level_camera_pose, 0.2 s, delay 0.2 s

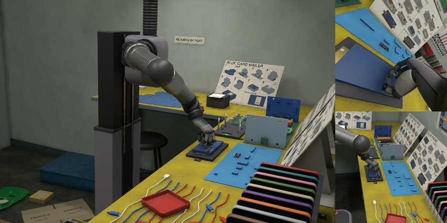R 173 483 1393, 1 100 0, 70 0 -72, 4, tips 15 27 90, 16 49 92, 5 37 56, -8 35 50. Base. Camera 515, 1 24 97, 100 -4 0
R543621598501600500570500428004t500500500i500500500m500500500r500500500 B500500500

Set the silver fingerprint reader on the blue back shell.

R543622598502600501570499428000t500503499i499497499r500500501
